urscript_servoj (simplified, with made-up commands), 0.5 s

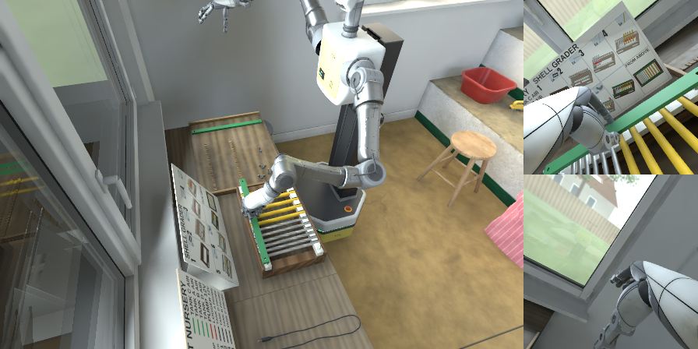R joints -12 128 29 112 -102 43 -115, 589 -353 493, 43 0 -90, 89 -15 43, 104, tips 9 -10 133, 25 112 135, 7 113 135, -11 113 131. L joints 17 56 -7 100 48 -70 18, 636 525 128, 0 0 -100, -100 -1 0, 6, tips 16 -37 133, 18 -70 135, 7 -49 67, -12 -47 60. Torso joints 731. Base. Camera 810 1207 1101, -20 -66 -73, -96 28 0
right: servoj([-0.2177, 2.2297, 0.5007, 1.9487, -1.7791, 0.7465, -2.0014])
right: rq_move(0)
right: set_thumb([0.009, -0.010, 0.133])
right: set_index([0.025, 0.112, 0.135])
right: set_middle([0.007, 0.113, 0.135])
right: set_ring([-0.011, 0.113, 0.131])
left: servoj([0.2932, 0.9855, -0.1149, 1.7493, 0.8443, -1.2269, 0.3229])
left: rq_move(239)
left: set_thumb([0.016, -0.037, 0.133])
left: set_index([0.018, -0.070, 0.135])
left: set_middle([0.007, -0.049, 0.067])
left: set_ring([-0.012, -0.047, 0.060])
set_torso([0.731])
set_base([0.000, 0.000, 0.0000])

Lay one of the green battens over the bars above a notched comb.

left: servoj([0.2684, 0.9717, -0.1097, 1.7833, 0.7755, -1.2204, 0.3794])
left: rq_move(255)
left: set_thumb([0.021, -0.073, 0.115])
left: set_index([0.023, -0.031, 0.116])
set_base([0.000, 0.000, -0.0001])
